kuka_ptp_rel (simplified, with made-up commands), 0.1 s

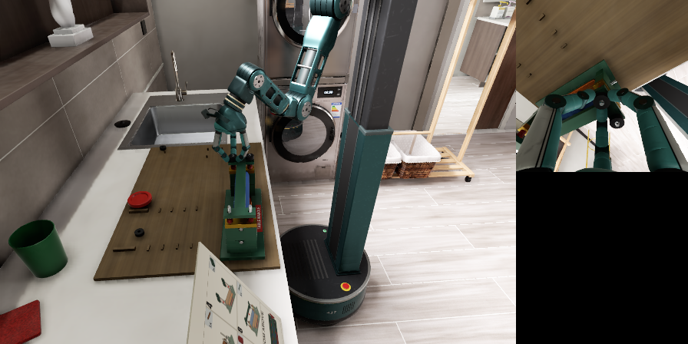R joints -42 21 112 -11 -93 -168, 421 276 177, 1 1 -100, -91 -42 -1, 22, tips 0 -21 153, 16 9 154, -16 9 153. Torso joints 835. Base. Camera 410 1110 672, -6 -83 -56, -100 9 -2

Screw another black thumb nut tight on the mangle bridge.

PTP_REL {A1 -0.03, A2 -0.04, A3 0.10, A4 -0.03, A5 -0.04, A6 0.01}
GRIP(4.7)
SET_thumb({thumb_x 0.0, thumb_y 9.1, thumb_z -6.1})
SET_index({index_x -10.4, index_y -6.2, index_z -10.2})
SET_middle({middle_x 10.4, middle_y -6.2, middle_z -10.0})
